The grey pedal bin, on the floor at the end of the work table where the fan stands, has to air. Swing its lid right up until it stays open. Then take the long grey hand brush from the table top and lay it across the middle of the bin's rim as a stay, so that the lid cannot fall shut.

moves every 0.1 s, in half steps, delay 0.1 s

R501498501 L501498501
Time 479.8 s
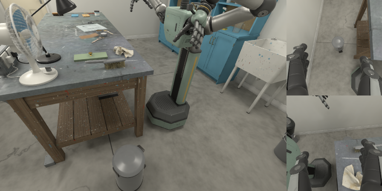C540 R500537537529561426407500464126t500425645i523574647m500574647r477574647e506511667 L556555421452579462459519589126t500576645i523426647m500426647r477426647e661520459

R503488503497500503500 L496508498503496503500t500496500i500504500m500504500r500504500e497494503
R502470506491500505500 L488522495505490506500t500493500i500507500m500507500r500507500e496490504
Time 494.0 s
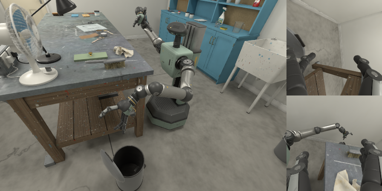C540 R505571547516531406412461472126t500425645i523574647m500574647r477574647e512596679 L465644363431547445444417499095t500559645i523400632m500446647r477397629e579644424

L497418551480524483500t500493500m500511500
L498422555481524485500t500492500m500511500
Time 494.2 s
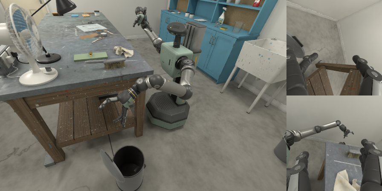C540 R505571547516531406412461472126t500425645i523574647m500574647r477574647e512596679 L465635368429547448439421511085t500556646i523400632m500453647r477397629e578640424

L498424558481524485500t500492500m500505500
L498426564480524483500t500491500m500505500
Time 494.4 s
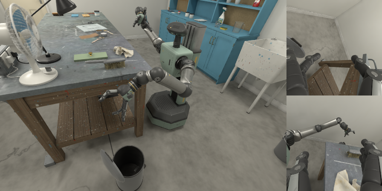C540 R505571547516531406412461472126t500425645i523574647m500574647r477574647e512596679 L464627374427548451436426522075t500552646i523400632m500459647r477397629e576635425

L497434572481524482500t500491499
L497438578483526481500t500491499m500502500
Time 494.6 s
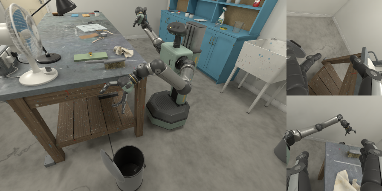C540 R505571547516531406412461472126t500425645i523574647m500574647r477574647e512596679 L464619381426549454434433534069t500548646i523400632m500460647r477397629e574630426

L495444582483526481500t500500499m500506499e473444518
L495448588483524481500t500492499i500500499m500517497r500503502e485430519
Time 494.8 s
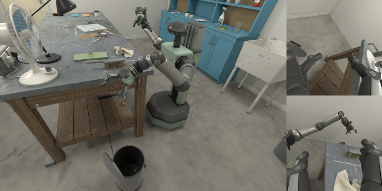C540 R505571547516531406412461472126t500425645i523574647m500574647r477574647e512596679 L463613390425552458434440545063t500543645i523400632m500462647r477397629e571625428

L496452595484524479500t500498500i500497497m500499500r500500499e499412523
L497458599486524478500t500497500i500497498r500499499e511402528
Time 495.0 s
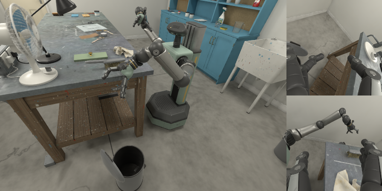C540 R505571547516531406412461472126t500425645i523574647m500574647r477574647e512596679 L462608400426554461434448554054t500542645i523402633m500470645r477399631e569618429

L499468598487522479500i500498498m500491501e512406532
L498472600487522479500i500496496e505412539
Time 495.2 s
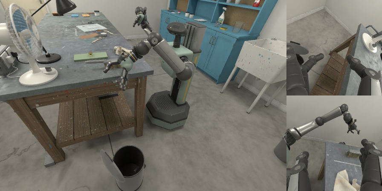C540 R505571548516531406412461472126t500425645i523574647m500574647r477574647e512596679 L462603411427558465435457563058t500540645i523400632m500464647r477398629e571607432

L497478602489522478500e497418545
L495482603489522478500e493424552
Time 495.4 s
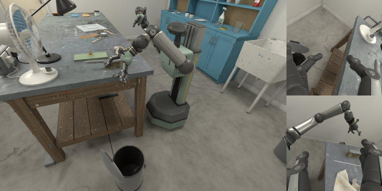C540 R505571548516531406412461472126t500425645i523574647m500574647r477574647e512596679 L461601422428562468438465570060t500540645i523399631m500462646r477397629e572598436

L497486602490520480500e488430556
L498488603490518480500e484436560
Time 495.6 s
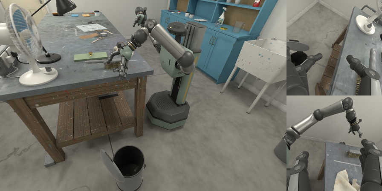C540 R505571548516531406412461472126t500425645i523574647m500574647r477574647e512596679 L460599433431566471441473576060t500540645i523398629m500462646r477397629e571589441

L497490605490518480500e481440565
L494490604491520481500e480442571
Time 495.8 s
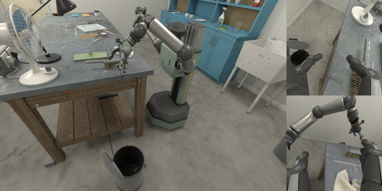C540 R505571548516531406412461472126t500425645i523574647m500574647r477574647e512596679 L460598445434570473445480581060t500540645i523398629m500462646r477397629e570582448

L495490603491520481500e483442580
L497490602491518481500e485442588
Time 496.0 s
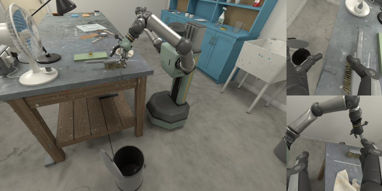C540 R505571548516531406412461472126t500425645i523574647m500574647r477574647e512596679 L459597456437574475450486586060t500540645i523398629m500462646r477397629e568576455

L496490595491516481500e483452590
L498490582491516484500e485460583
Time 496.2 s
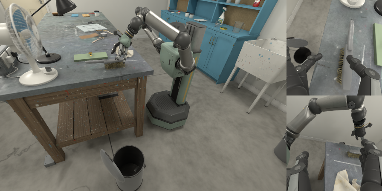C540 R505571548516531406412461472126t500425645i523574647m500574647r477574647e512596679 L459596468441577476455493589060t500540645i523398629m500462646r477397629e567569465

L498494561495512488500e493472565
L501496540498508491500e497482548
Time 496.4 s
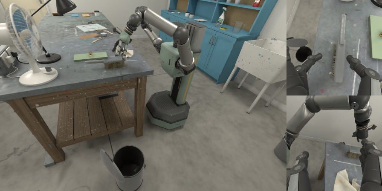C540 R505571548516531406412461472126t500425645i523574647m500574647r477574647e512596679 L458595476444580477460499592060t500540645i523398629m500462646r477397629e565565474

L503498519e497492527
hold
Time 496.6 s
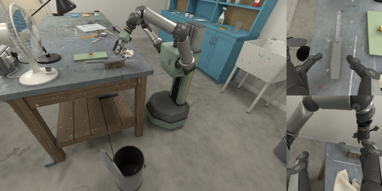C540 R505571548516531406412461472126t500425645i523574647m500574647r477574647e512596679 L458595480446581478462500593060t500540645i523398629m500462646r477397629e565562480

hold
L501498499
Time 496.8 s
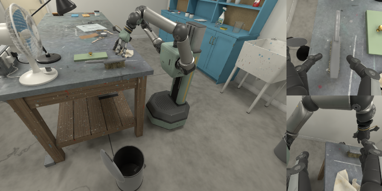C540 R505571548516531406412461472126t500425645i523574647m500574647r477574647e512596679 L458595480446581478462500593060t500540645i523398629m500462646r477397629e565562481

L501500499t500498500m500502500
L499516501t500495500m500504500
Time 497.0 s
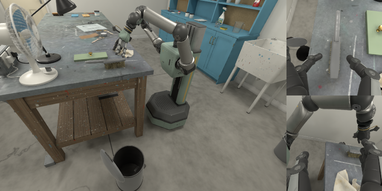C540 R505571548516531406412461472126t500425645i523574647m500574647r477574647e512596679 L458595480446581478462500593060t500540645i523398629m500462646r477397629e565562481

L494536502t500494500i500501501m500509499r500502502e501508483
L486554499501502501500t500499500i500500501m500501500r500501500
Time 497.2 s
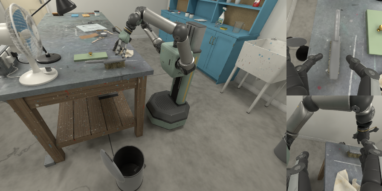C540 R505571548516531406412461472126t500425645i523574647m500574647r477574647e512596679 L457597480446581478462500593056t500538645i523398629m500464646r477397629e565562480

L479560495t500499500m500501500
L475554490t500499500
